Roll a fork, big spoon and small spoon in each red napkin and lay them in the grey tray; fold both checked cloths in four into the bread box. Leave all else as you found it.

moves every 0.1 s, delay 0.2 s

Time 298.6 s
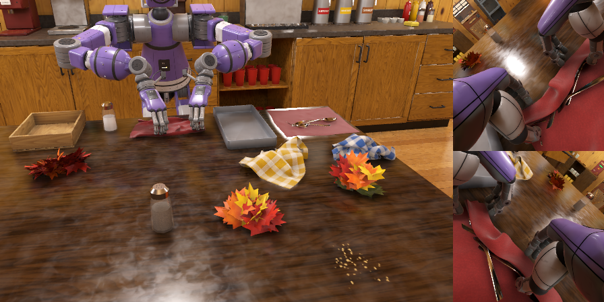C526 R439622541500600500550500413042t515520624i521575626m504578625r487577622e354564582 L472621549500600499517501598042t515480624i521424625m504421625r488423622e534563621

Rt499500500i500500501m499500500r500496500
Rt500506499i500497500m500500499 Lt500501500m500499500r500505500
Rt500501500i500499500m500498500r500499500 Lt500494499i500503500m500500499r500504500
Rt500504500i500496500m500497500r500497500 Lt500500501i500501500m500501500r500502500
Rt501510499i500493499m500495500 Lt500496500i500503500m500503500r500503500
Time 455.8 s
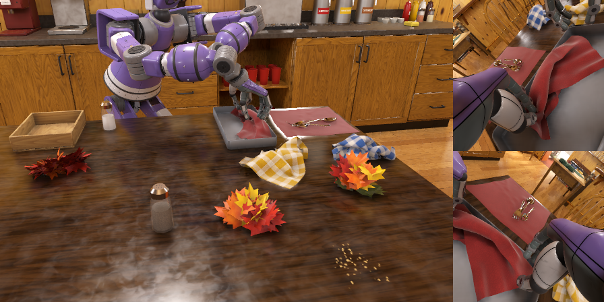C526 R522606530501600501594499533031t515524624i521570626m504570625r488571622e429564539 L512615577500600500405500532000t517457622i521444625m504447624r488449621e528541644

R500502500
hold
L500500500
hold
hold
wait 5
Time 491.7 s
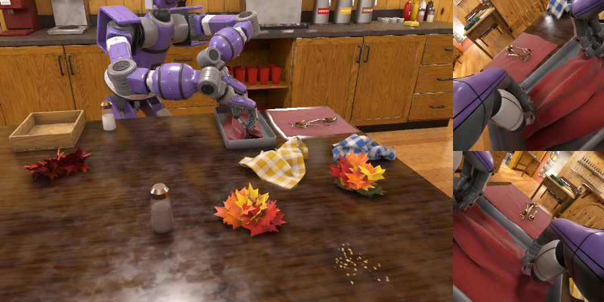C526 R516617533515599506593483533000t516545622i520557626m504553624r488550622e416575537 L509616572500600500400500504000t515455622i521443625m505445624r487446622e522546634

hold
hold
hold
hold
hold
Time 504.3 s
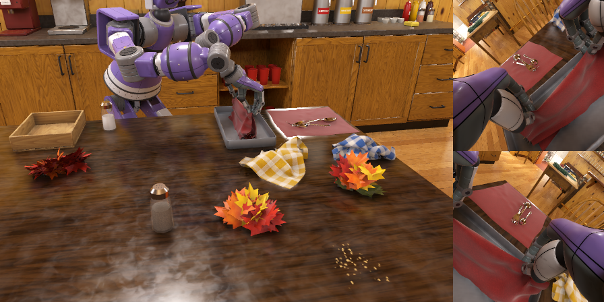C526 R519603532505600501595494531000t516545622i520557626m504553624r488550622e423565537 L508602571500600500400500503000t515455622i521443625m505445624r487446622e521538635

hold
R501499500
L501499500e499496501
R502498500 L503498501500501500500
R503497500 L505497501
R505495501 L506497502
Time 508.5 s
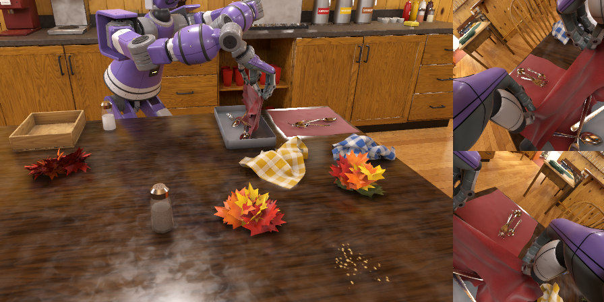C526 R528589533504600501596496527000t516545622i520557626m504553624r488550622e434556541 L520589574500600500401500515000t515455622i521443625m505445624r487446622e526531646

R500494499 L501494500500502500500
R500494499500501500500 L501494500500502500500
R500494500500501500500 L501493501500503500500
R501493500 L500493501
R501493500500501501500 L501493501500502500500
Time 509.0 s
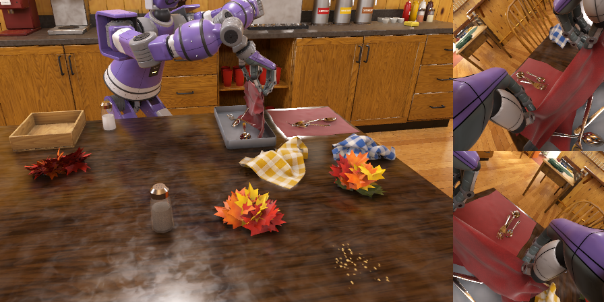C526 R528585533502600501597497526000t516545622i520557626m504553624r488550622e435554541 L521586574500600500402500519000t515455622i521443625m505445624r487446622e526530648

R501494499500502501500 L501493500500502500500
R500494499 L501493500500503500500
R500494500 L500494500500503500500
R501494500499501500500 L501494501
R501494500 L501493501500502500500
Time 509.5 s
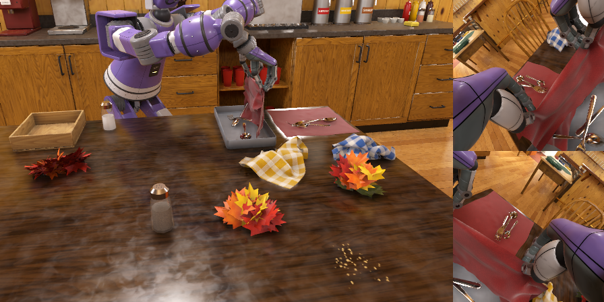C526 R528582533501600501597498524000t516545622i520557626m504553624r488550622e436552542 L521582574500600500403500524000t515455622i521443625m505445624r487446622e527528649

R501494500500501501500 L501493501500502500500
R500493500500501501500 L500493500501503500500
R500493500 L501493500501503500500
R500494499500501500500 L501494500500502500500
R501496499 L501495501499501500500
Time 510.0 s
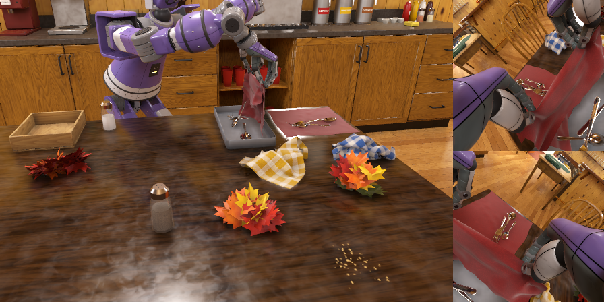C526 R529579533501600500598499522000t516545622i520557626m504553624r488550622e437550542 L521579574500600500404500528000t515455622i521443625m505445624r487446622e527527651

R501497500500501501500 L500496501500501500500
R500498500 L500497500500501500500e499495502
L500499500
R500500499
hold
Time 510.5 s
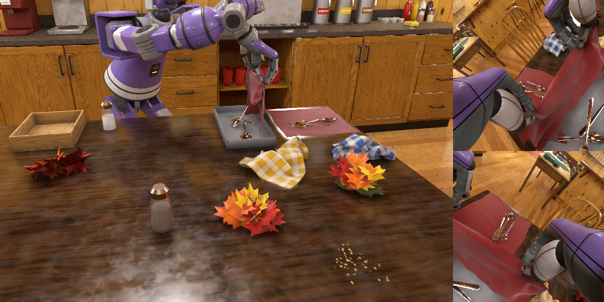C526 R529576533500600500598500521000t516545622i520557626m504553624r488550622e438548543 L522576574500600500405500531000t515455622i521443625m505445624r487446622e527525652

hold
hold
hold
hold
hold
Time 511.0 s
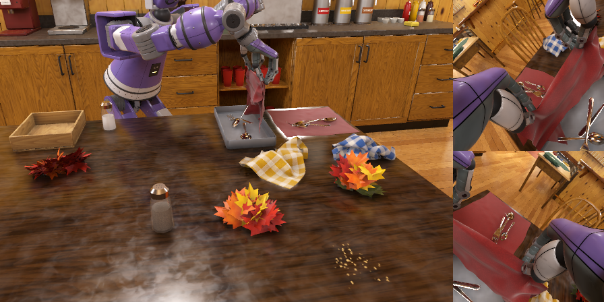C526 R529576533500600500598500521000t516545622i520557626m504553624r488550622e438548543 L522576574500600500405500531000t515455622i521443625m505445624r487446622e527525652

hold
R500500500
R501500501 L501500501
R503500502 L503500502
R504499502 L504500503
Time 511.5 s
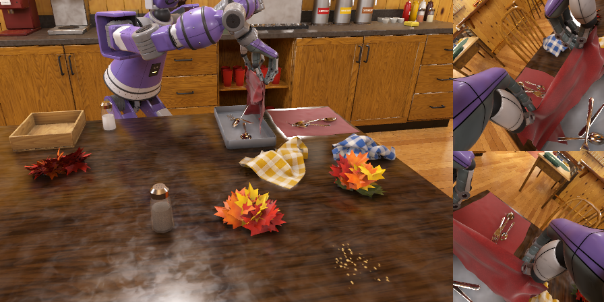C526 R529576533500600500598500521000t516545622i520557626m504553624r488550622e438548543 L522576574500600500405500531000t515455622i521443625m505445624r487446622e527525652

R505499503 L505499503
R505500504 L505499503
R505500504 L506499503
R505500504 L506500504
R506500504 L506500504
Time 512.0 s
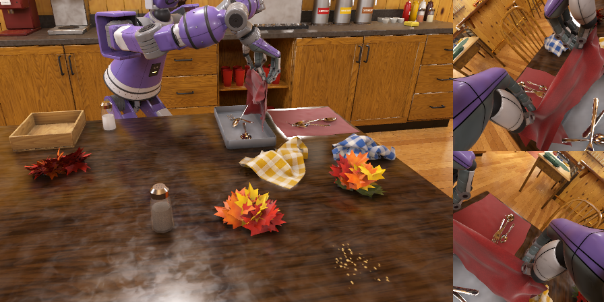C526 R531576534500600500598500521000t516545622i520557626m504553624r488550622e440548544 L524576575500600500405500531000t515455622i521443625m505445624r487446622e528525654

R506500504 L505500503
R506499504 L505500503
R506499504 L506499503
R506499504 L506499504
R505500504 L506499504
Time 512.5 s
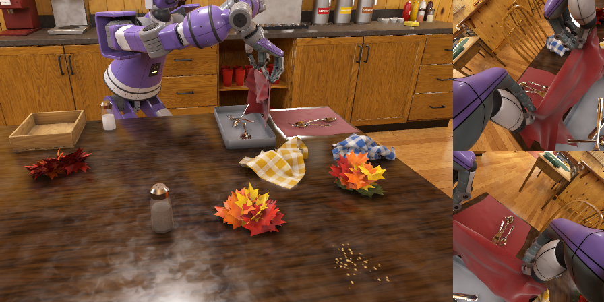C526 R534576536500600500598500521000t516545622i520557626m504553624r488550622e442547547 L527576577500600500405500531000t515455621i521443625m505445624r487446622e529526656

R505500504 L505500503
R505500504 L505500503
R505499504 L505500503
R504499503 L505500503
R504500502 L503500502
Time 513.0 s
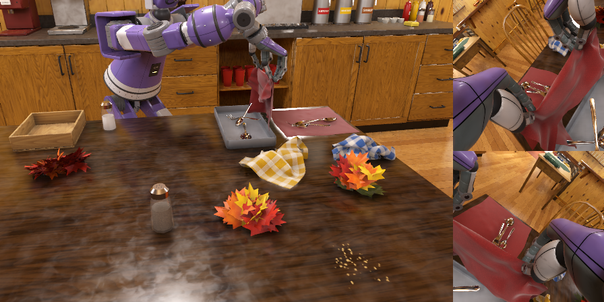C526 R537576538500600500598500521000t516545622i520557626m504553624r488550622e445547549 L530576579500600500405500531000t515455621i521443625m505445624r487446622e530526659

R502500502 L502500501
R501500501
hold
hold
hold
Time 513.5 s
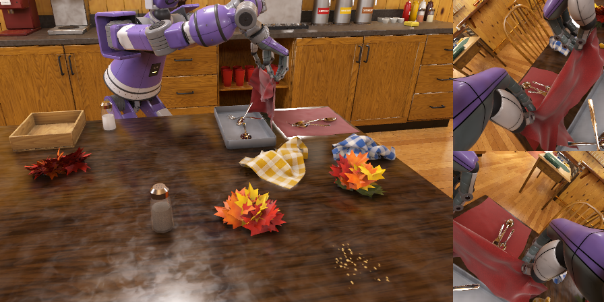C526 R538576539500600500598500521000t516545622i520557626m504553624r488550622e447546550 L531576580500600500405500531000t515455621i521443625m505445624r487446622e530527660

hold
hold
hold
hold
hold
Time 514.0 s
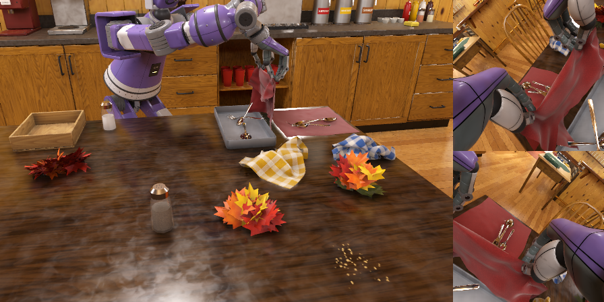C526 R538576539500600500598500521000t516545622i520557626m504553624r488550622e447546550 L531576580500600500405500531000t515455622i521443625m505445624r487446622e530527660

hold
R499499499 L499499499
R498498498 L498498499
R497497498e496495497 L497497498
R496497497 L496497496
R495496496 L495496495
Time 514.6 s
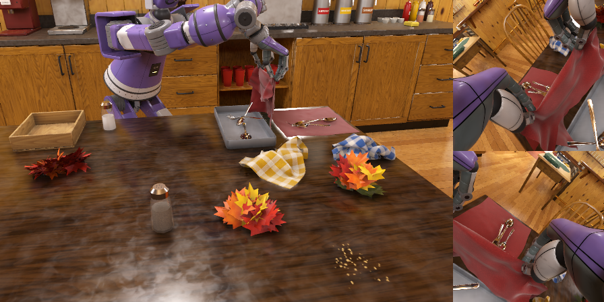C526 R538575539500600500598500521000t516545622i520557626m504553624r488550622e446546550 L531575579500600500405500531000t515455621i521443625m505445624r487446622e530527660

R495495495 L495495495
R495494494 L495494495
R494495495 L494494495e495492494
R494495495 L494495495e495493493
R494495495 L494495495
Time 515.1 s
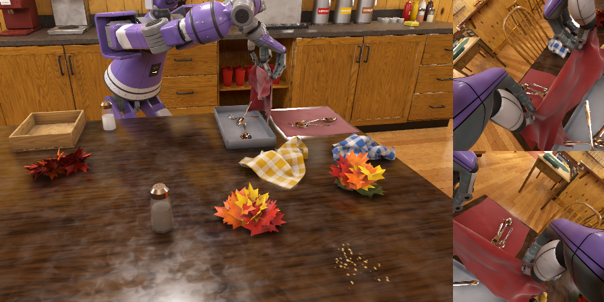C526 R535573536500600500598500521000t516545622i520557626m504553624r488550622e444544548 L528573577500600500405500531000t515455621i521443625m505445624r487446622e529526657

R494495494 L494495495
R494495495 L494495494
R494495495 L495495494
R495495495 L495494495
R495495495 L494494495
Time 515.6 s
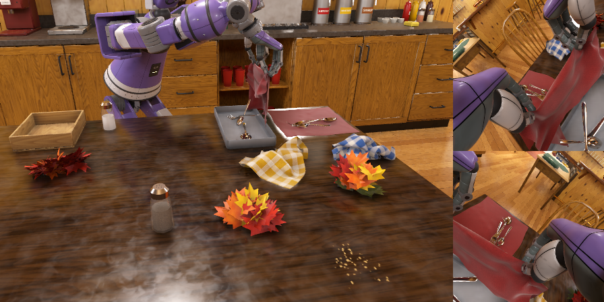C526 R532570534500600500598500521000t516545622i520557626m504553624r488550622e442543547 L525571574500600500405500531000t515455621i521443625m505445624r487446622e527523654

R494494495 L494494495
R494493495 L495494496
R495493496 L495493496
R496493496 L495493496
R496493496 L496493496
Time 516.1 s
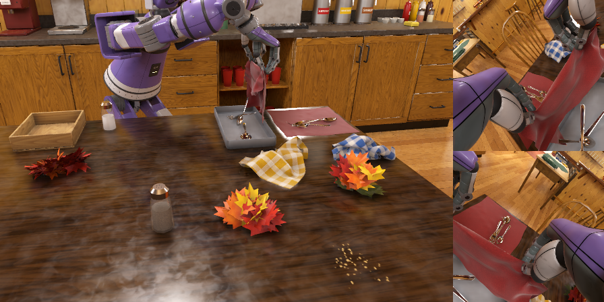C526 R529567531500600500598500521000t516545622i520557626m504553624r488550622e440542545 L522567572500600500405500531000t515455621i521443625m505445624r487446622e525522651

R495493496 L496493496
R495493496 L495493496
R495493496 L495493495
R495494496 L496493496
R496494496 L496494496
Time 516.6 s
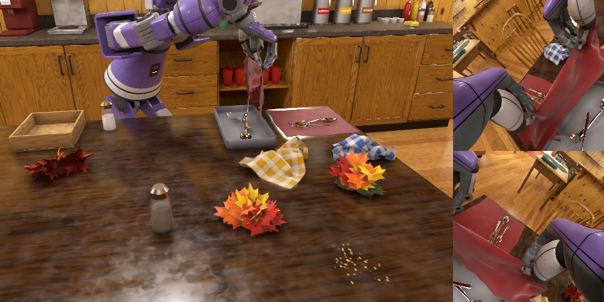C526 R527563529500600500598500521000t516545622i520557626m504553624r488550622e439540545 L520564569500600500405500531000t515455621i521443625m505445624r487446622e523520648

R497495496 L496495497
R498496498 L497496498
R498497499 L499497499
L499499499
hold
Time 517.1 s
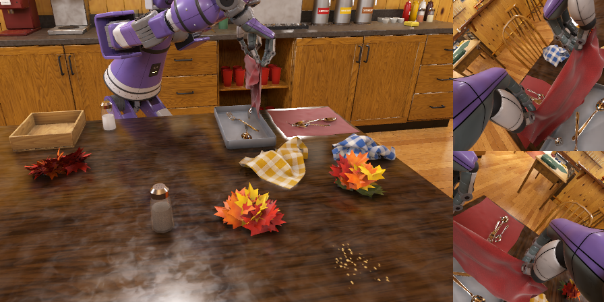C526 R525561528500600500598500521000t516545622i520557626m504553624r488550622e438539545 L518561568500600500405500531000t515455621i521443625m505445624r487446622e521519646

L500500500
hold
hold
hold
hold
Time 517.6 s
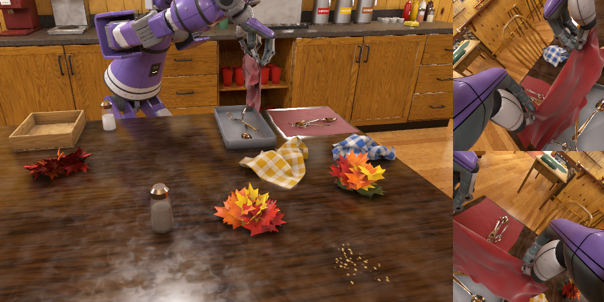C526 R525561527500600500598500521000t516545622i520557626m504553624r488550622e438539545 L518561568500600500405500531000t515455621i521443625m505445624r487446622e521518646

hold
hold
hold
hold
hold
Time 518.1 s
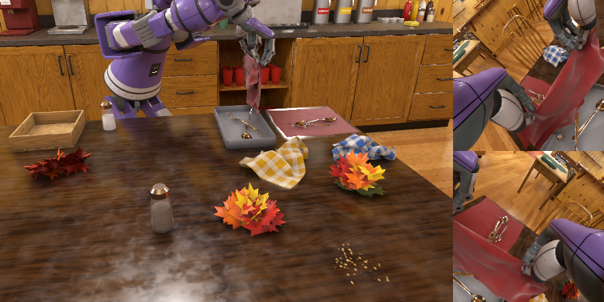C526 R525561527500600500598500521000t516545622i520557626m504553624r488550622e438539545 L518561568500600500405500531000t515455621i521443625m505445624r487446622e521518646

hold
hold
hold
hold
hold
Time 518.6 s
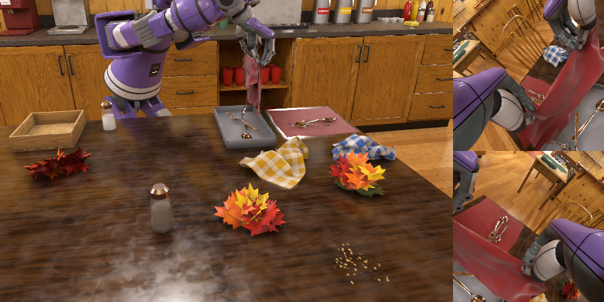C526 R525561527500600500598500521000t516545622i520557626m504553624r488550622e438539545 L518561568500600500405500531000t515455621i521443625m505445624r487446622e521518646

hold
hold
hold
hold
hold
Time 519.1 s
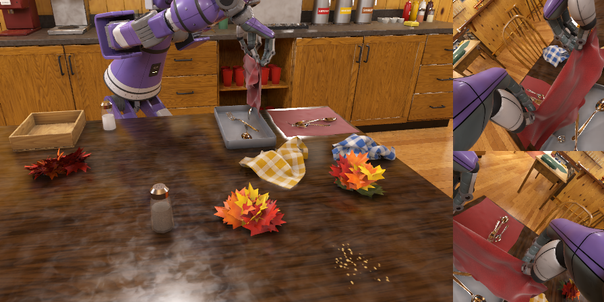C526 R525561527500600500598500521000t516545622i520557626m504553624r488550622e438539545 L518561568500600500405500531000t515455621i521443625m505445624r487446622e521518646

hold
hold
hold
hold
hold
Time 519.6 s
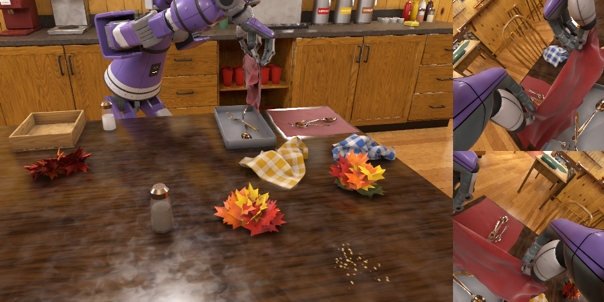C526 R525561527500600500598500521000t516545622i520557626m504553624r488550622e438539545 L518561568500600500405500531000t515455621i521443625m505445624r487446622e521518646

hold
hold
hold
hold
hold
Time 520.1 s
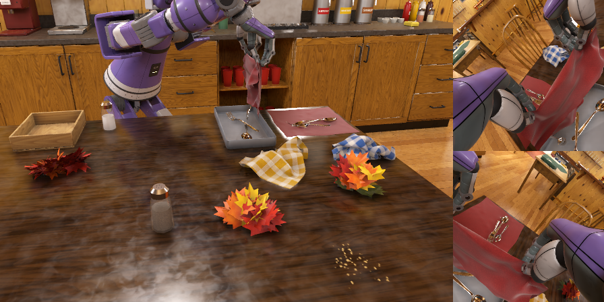C526 R525561527500600500598500521000t516545622i520557626m504553624r488550622e438539545 L518561568500600500405500531000t515455621i521443625m505445624r487446622e521518646

hold
hold
hold
hold
hold
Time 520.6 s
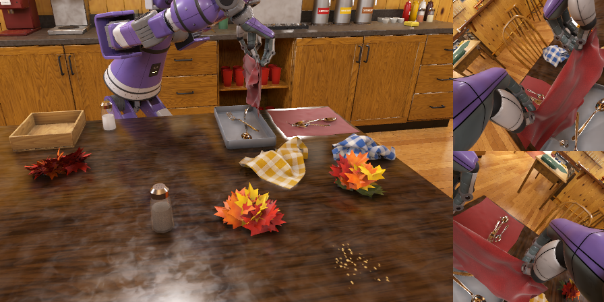C526 R525561527500600500598500521000t516545622i520557626m504553624r488550622e438539545 L518561568500600500405500531000t515455621i521443625m505445624r487446622e521518646

hold
hold
hold
hold
hold
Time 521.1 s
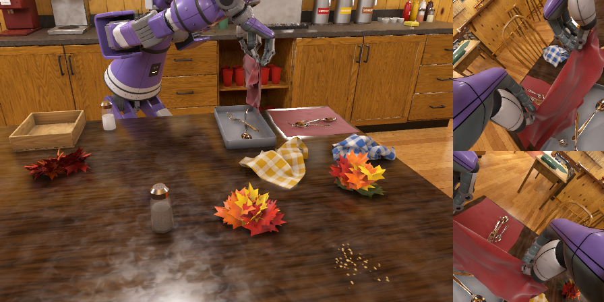C526 R525561527500600500598500521000t516545622i520557626m504553624r488550622e438539545 L518561568500600500405500531000t515455621i521443625m505445624r487446622e521518646

hold
hold
hold
hold
hold
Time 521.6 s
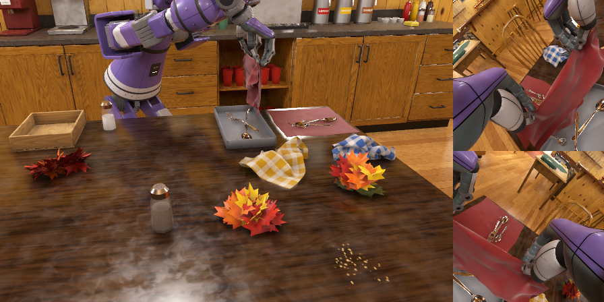C526 R525561527500600500598500521000t516545622i520557626m504553624r488550622e438539545 L518561568500600500405500531000t515455621i521443625m505445624r487446622e521518646

hold
hold
hold
hold
hold
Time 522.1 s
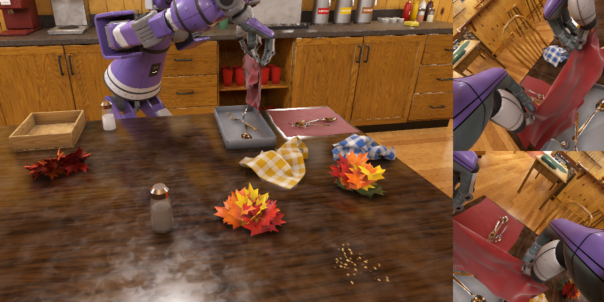C526 R525561527500600500598500521000t516545622i520557626m504553624r488550622e438539545 L518561568500600500405500531000t515455621i521443625m505445624r487446622e521518646

hold
hold
hold
hold
hold
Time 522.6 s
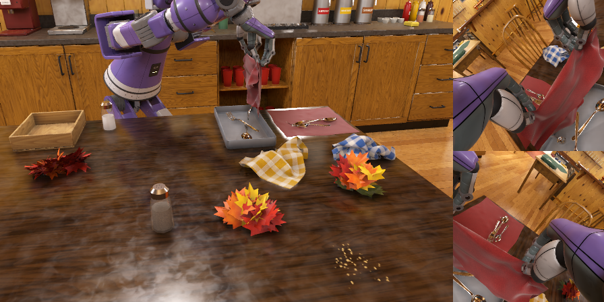C526 R525561527500600500598500521000t516545622i520557626m504553624r488550622e438539545 L518561568500600500405500531000t515455621i521443625m505445624r487446622e521518646

hold
hold
hold
hold
hold
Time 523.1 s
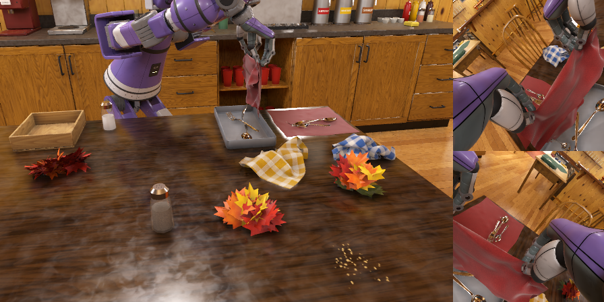C526 R525561527500600500598500521000t516545622i520557626m504553624r488550622e438539545 L518561568500600500405500531000t515455621i521443625m505445624r487446622e521518646

hold
hold
hold
hold
hold
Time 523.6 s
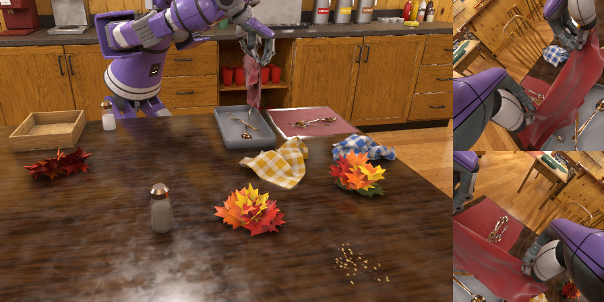C526 R525561527500600500598500521000t516545622i520557626m504553624r488550622e438539545 L518561568500600500405500531000t515455621i521443625m505445624r487446622e521518646

hold
hold
hold
hold
hold
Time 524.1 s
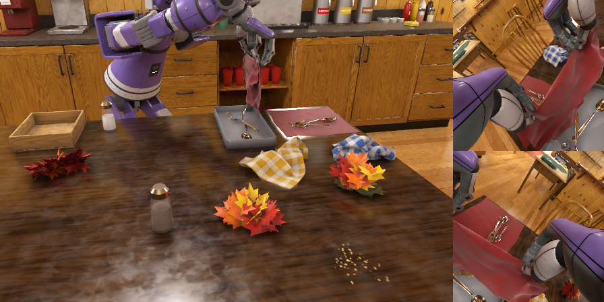C526 R525561527500600500598500521000t516545622i520557626m504553624r488550622e438539545 L518561568500600500405500531000t515455621i521443625m505445624r487446622e521518646

hold
hold
hold
hold
hold
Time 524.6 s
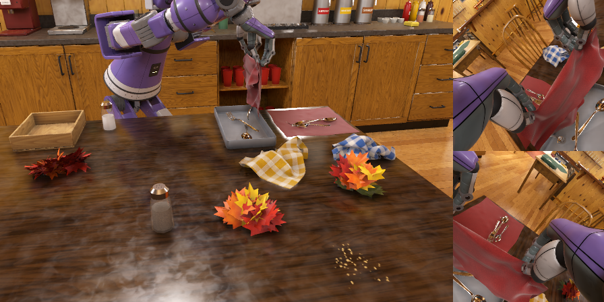C526 R525561527500600500598500521000t516545622i520557626m504553624r488550622e438539545 L518561568500600500405500531000t515455621i521443625m505445624r487446622e521518646

hold
hold
hold
hold
hold
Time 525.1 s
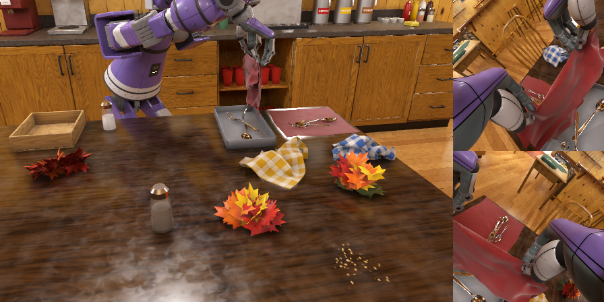C526 R525561527500600500598500521000t516545622i520557626m504553624r488550622e438539545 L518561568500600500405500531000t515455621i521443625m505445624r487446622e521518646

hold
hold
hold
hold
hold
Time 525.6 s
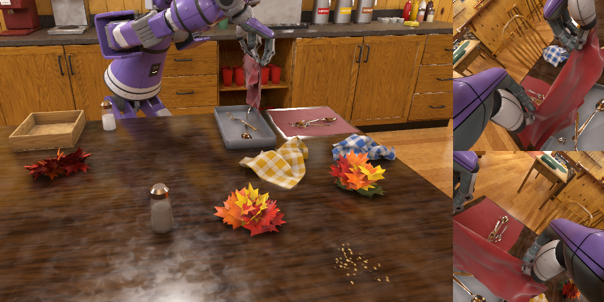C526 R525561527500600500598500521000t516545622i520557626m504553624r488550622e438539545 L518561568500600500405500531000t515455621i521443625m505445624r487446622e521518646

hold
hold
R500499500 L500499500
R499497500 L499497500
R499495500 L498494500
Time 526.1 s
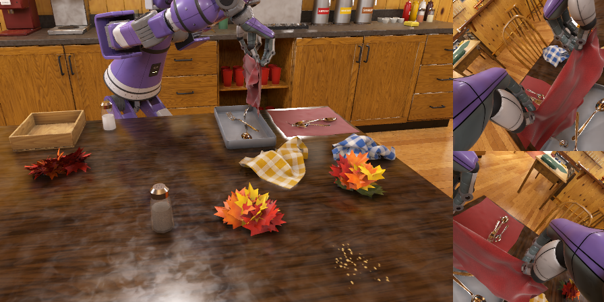C526 R525561527500600500598500521000t516545622i520557626m504553624r488550622e438539545 L518561568500600500405500531000t515455621i521443625m505445624r487446622e521518646

R498493500 L498492501
R497491501 L497491501
R497489501 L497490501e496492501
R497488501 L497489500
R497489501 L497488501
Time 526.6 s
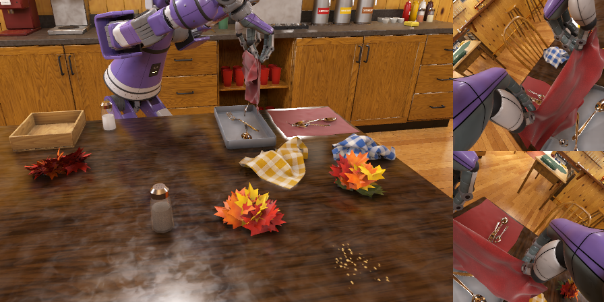C526 R524557528500600500598500521000t516545622i520557626m504553624r488550622e438537545 L517557568500600500405500531000t515455621i521443625m505445624r487446622e520517646

R497491501 L497490501
R498492501 L497491501
R498493500 L498494500
R499496500 L499496500
hold
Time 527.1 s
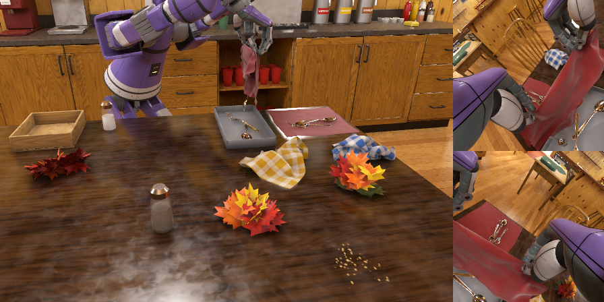C526 R522552528500600500598500521000t516545622i520557626m504553624r488550622e438534545 L515552568500600500405500531000t515455621i521443625m505445624r487446622e518514646

hold
hold
hold
hold
R500499500
